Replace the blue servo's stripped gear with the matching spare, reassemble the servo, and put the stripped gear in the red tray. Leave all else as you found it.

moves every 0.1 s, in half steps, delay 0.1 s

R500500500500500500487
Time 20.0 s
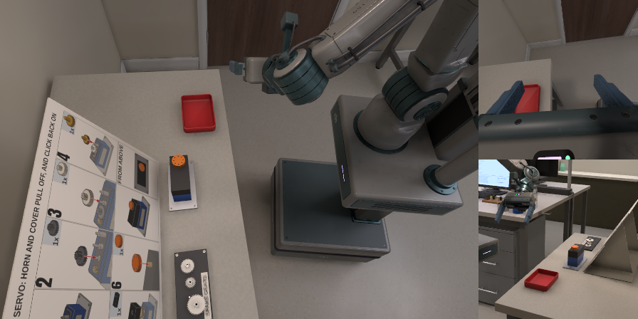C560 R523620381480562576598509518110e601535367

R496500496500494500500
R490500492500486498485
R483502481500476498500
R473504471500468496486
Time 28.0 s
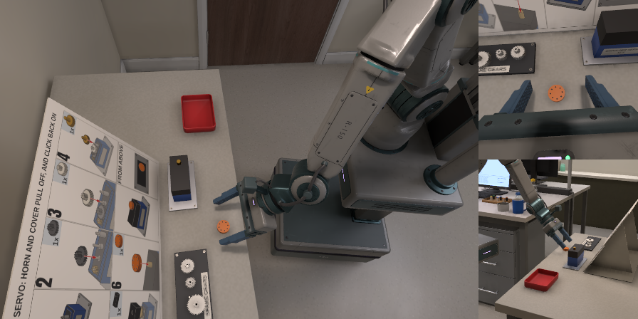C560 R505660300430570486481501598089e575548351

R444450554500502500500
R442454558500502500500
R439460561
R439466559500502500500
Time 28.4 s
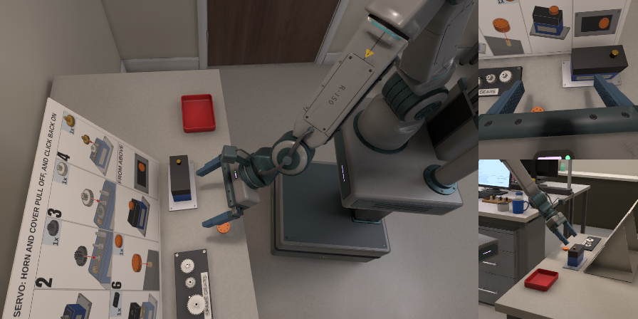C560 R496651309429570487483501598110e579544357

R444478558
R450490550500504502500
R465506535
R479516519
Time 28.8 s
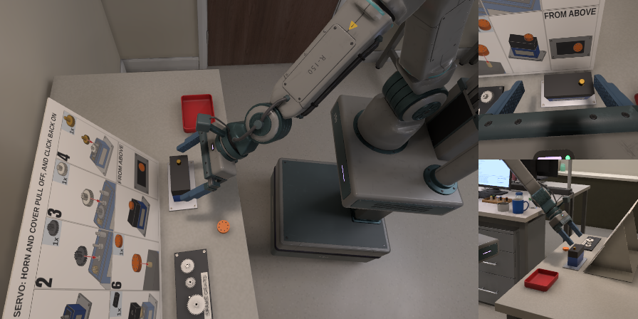C560 R483645322429569488484501599110e578544361

hold
hold
hold
R500500500
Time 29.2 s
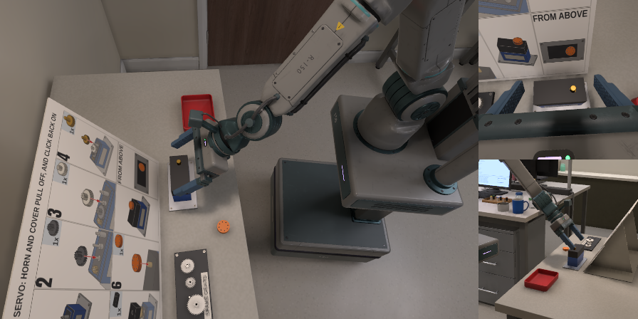C560 R480647325429569489485500599110e576545363

R500506500
R500524500
R500542500
R500538502
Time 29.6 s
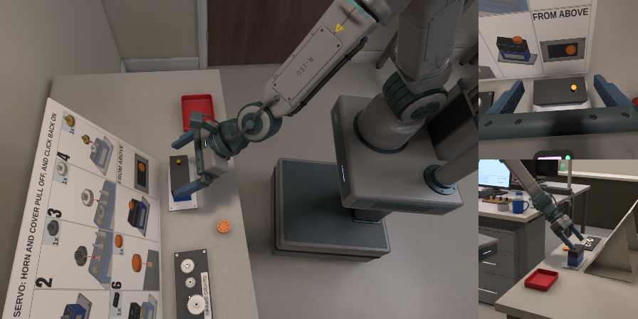C560 R480649325429569489485500599110e574546363

R500522500
R500508500
hold
R500500500
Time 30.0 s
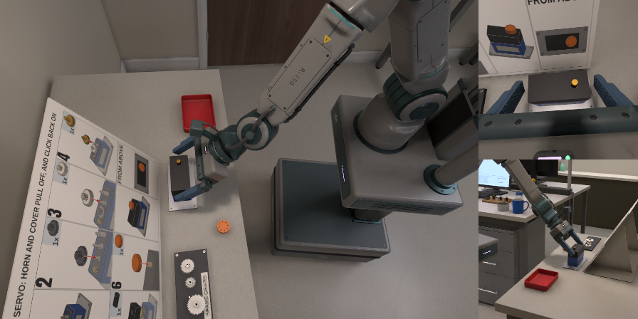C560 R480655325429569489485500599110e570548364

R500498500500500500460
R500498500500500500460
R500500500500500500460
R500500500500500500490
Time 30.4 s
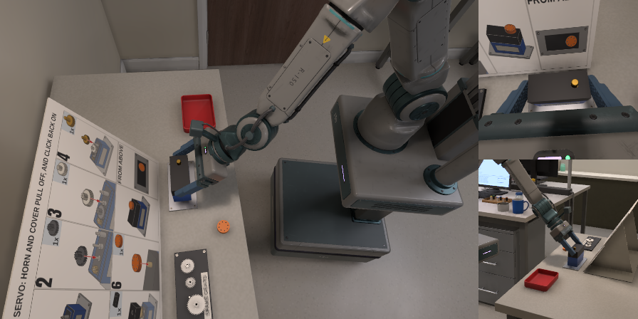C560 R480655325429569489485501599090e570548364

R500498500500500500490
R500494500500500500490
R500486500
R500472500
R502458500
R500458500
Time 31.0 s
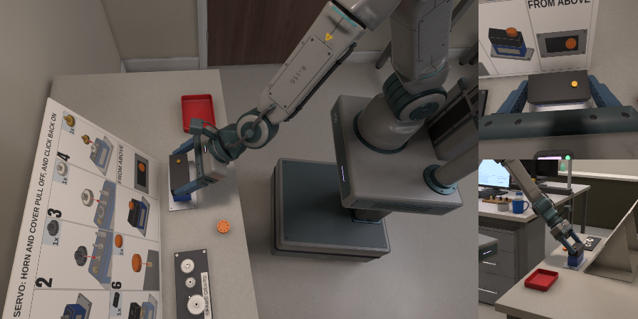C560 R480652325428569489485501599089e572547364

R500454500
R500468500
R500488500
R498500502
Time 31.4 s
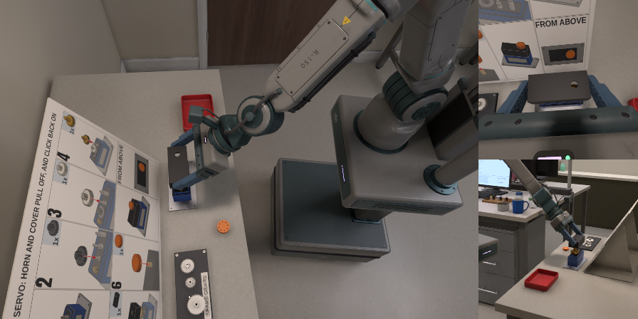C560 R480644325429569489485501599089e578544362

hold
R502496500
R504486500
R512476501
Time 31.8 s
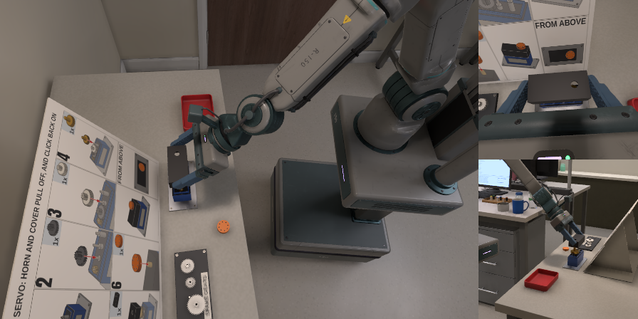C560 R480644325429569489485501599089e579544362

R538486502
R560510503
R568538503
R564558503
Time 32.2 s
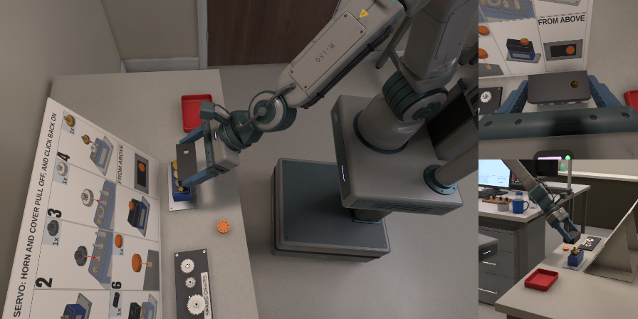C560 R485641325429569489485501599089e584541363

R554572502
R542576502
R528570499
R516562499
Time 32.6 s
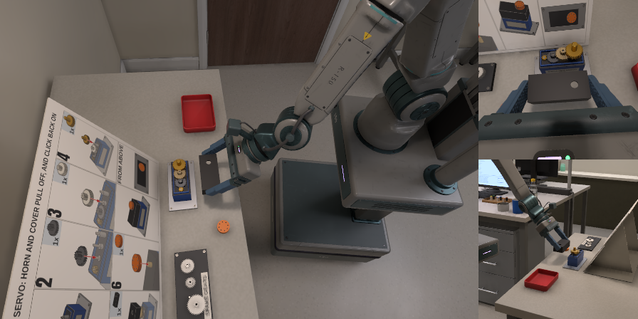C560 R498655326428569489485500599089e579543364

R508546498
R502532502
R500516502
R500508500500500500521
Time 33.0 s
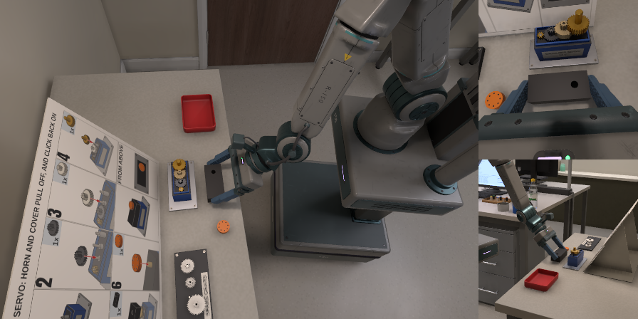C560 R500665325429569489485500599089e570548364

R500502500
hold
hold
hold
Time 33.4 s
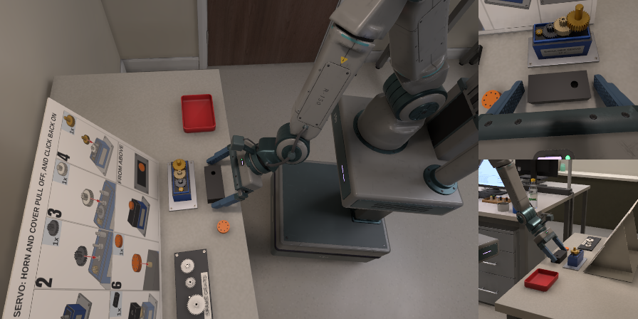C560 R500666325429569489485500599110e569549364

hold
R500490500
R500480500
R500468500
R498464500500500500477
R482456505500504500500
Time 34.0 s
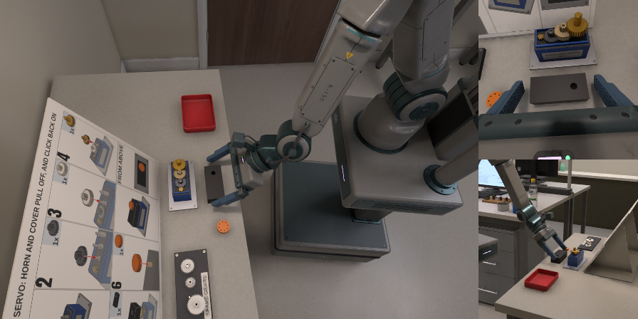C560 R500663325429569489485500599110e573546364

R464452510500510500468
R443446516500516500500
R433442517500520500477
R433446519500520500500
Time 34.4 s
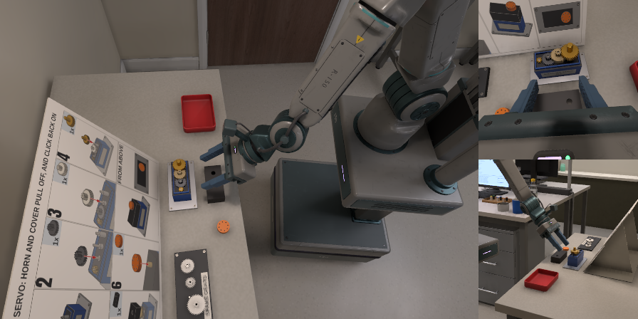C560 R493653327428569493491500600063e579543363

R439456517500520500500
R453478514500516500500
R468496509500510500500
R486504505500506500500e490506490
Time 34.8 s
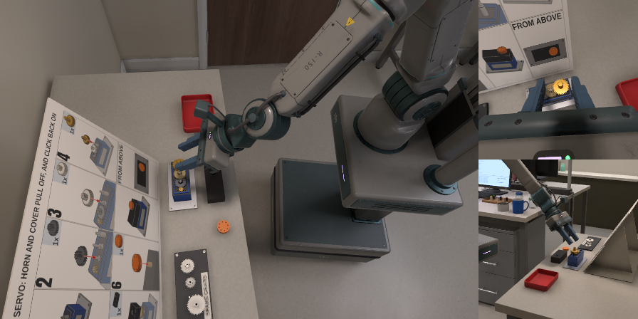C560 R482644330428569502504501600040e579544360

R494500502500502500500
hold
hold
R500518502
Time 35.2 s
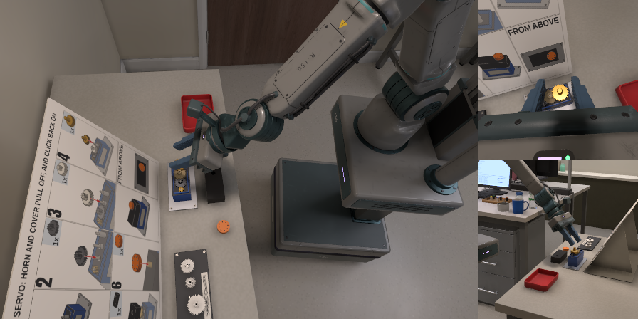C560 R479644331428570504507501600040e578544359

R502534500
R500536500
R500520500
R500508502
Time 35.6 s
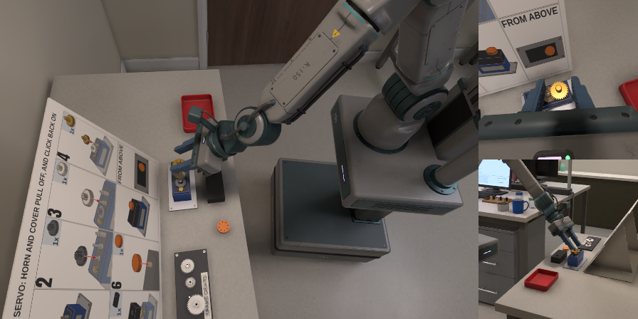C560 R479649331428570504507501600040e575546358

hold
R500500500
R500500500500500500460
hold
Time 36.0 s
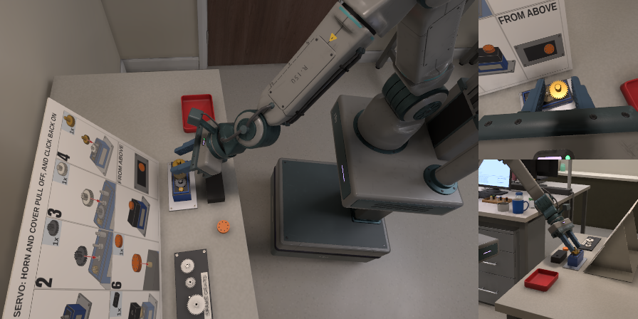C560 R479651331428570504507501600040e574547358

hold
hold
R500498500
R500494500
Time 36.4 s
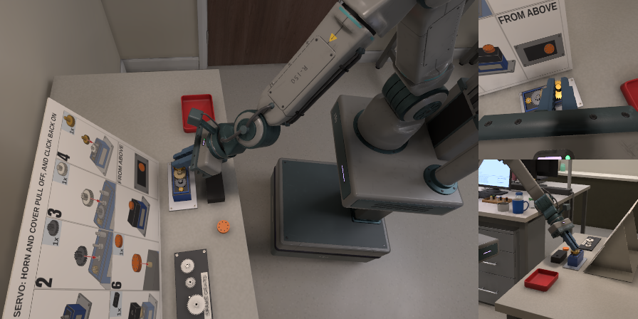C560 R479651331428570504507501600009e574547358

R500490500
R500482500
R500478500
R500484500
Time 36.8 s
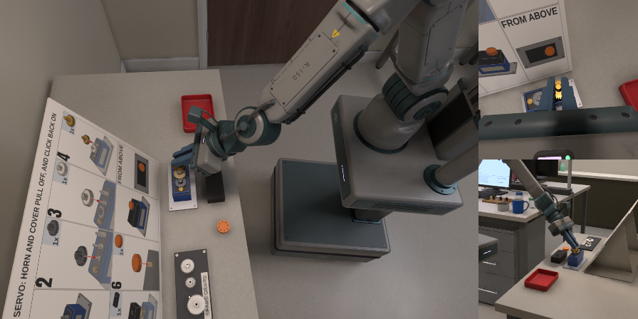C560 R479649331428570504507501600009e575546358

hold
hold
R509490512
R521486529
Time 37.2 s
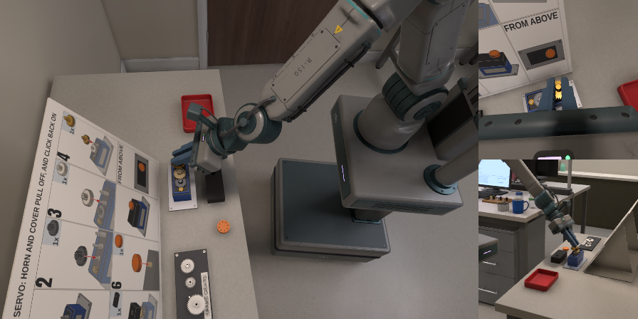C560 R479647331428570504507501600009e576545359

R536502554
R547528570
R551550576
R547560570
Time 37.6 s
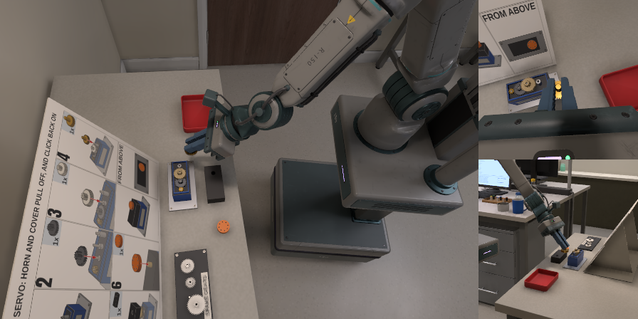C560 R486649343428569504507501600009e580542363

R536568552
R525566533
R513552517
R504534506
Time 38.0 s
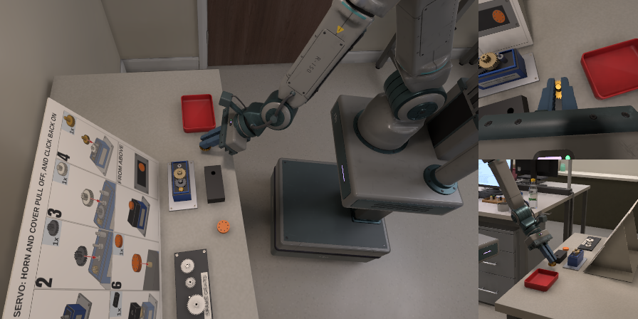C560 R493662352428570504507501600009e575545369

R500516500
R500508500500498500531
hold
hold
